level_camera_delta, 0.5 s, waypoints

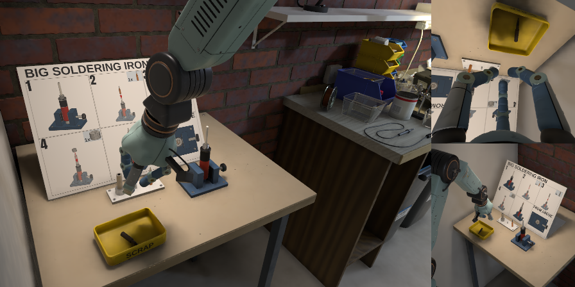R -125 374 491, -34 92 19, -90 -25 -37, 20, tips 0 -18 146, 16 9 147, -16 9 147. Base. Camera 491, 4 49 87, 100 -9 0

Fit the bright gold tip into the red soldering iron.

R503513605480506467501t500500500i500500500m499500500 B500500500
